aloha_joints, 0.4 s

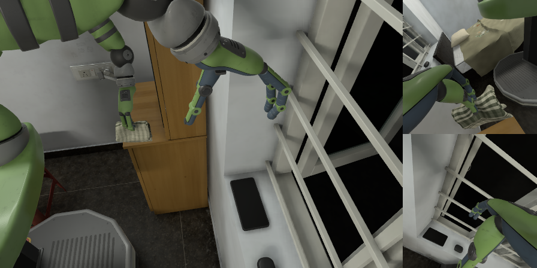R joints -27 23 -8 78 -32 52 28, 695 -133 1280, 0 0 -100, 100 0 0, 118, tips 15 -28 141, 23 110 144, 6 110 144. L joints 36 32 13 125 16 32 -129, 434 295 847, 0 0 -100, 2 100 0, 5, tips 13 -25 147, 22 -43 144, 6 -46 143. Torso joints 507. Camera 606 -461 1620, 8 65 -76, 99 -15 -3
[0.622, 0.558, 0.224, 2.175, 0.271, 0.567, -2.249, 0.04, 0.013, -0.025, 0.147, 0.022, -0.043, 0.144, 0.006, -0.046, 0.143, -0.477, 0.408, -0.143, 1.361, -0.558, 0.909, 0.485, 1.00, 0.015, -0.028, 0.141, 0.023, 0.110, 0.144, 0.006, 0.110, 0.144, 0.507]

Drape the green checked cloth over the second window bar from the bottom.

[0.615, 0.550, 0.230, 2.185, 0.276, 0.566, -2.240, 0.00, 0.016, -0.043, 0.146, 0.019, -0.032, 0.139, 0.005, -0.040, 0.140, -0.477, 0.408, -0.144, 1.362, -0.558, 0.908, 0.486, 1.00, 0.015, -0.028, 0.141, 0.023, 0.110, 0.144, 0.006, 0.110, 0.144, 0.507]
